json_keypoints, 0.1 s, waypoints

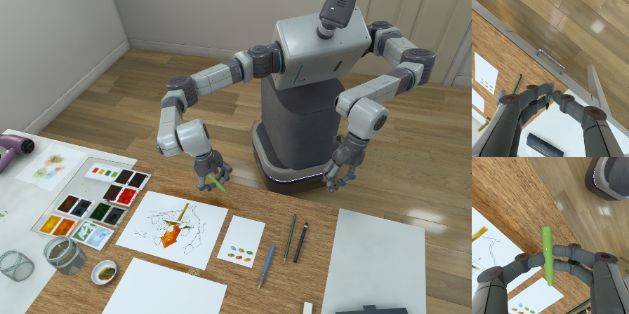R 637 -537 51, 0 16 -99, -41 90 15, 7, tips 0 -15 129, 12 10 130, -12 9 131. L 770 -203 83, 17 -36 -92, 4 93 -35, 3, tips 0 11 145, 12 -8 146, -12 -9 147. Camera 1287 -560 873, -67 10 -74, 23 97 -8
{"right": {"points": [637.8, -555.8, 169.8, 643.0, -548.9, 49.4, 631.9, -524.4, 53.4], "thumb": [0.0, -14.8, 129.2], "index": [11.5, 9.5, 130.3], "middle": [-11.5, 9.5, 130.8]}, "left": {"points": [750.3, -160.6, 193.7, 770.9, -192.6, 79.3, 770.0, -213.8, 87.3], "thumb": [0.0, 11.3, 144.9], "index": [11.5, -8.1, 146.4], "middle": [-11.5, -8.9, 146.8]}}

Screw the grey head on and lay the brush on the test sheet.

{"right": {"points": [634.5, -495.6, 174.4, 640.5, -469.5, 57.0, 628.6, -454.1, 61.6], "thumb": [0.0, -0.9, 121.0], "index": [11.5, -1.5, 124.4], "middle": [-11.5, -0.9, 124.3]}, "left": {"points": [730.5, -149.2, 216.5, 732.3, -189.0, 102.9, 741.5, -205.1, 110.5], "thumb": [0.0, 8.1, 143.7], "index": [11.5, -5.9, 145.3], "middle": [-11.5, -5.8, 145.8]}}
